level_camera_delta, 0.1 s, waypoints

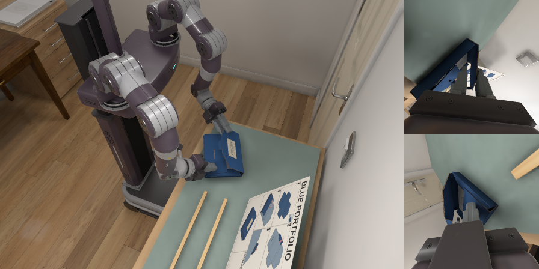R 18 960 596, 69 61 39, -53 79 -30, 0. L 78 939 751, 49 32 -81, 55 -83 0, 22. Base. Camera 1012, -2 79 62, 100 2 0

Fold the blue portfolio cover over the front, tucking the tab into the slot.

R500502500499501501500 L500500498500501501499 B500501499
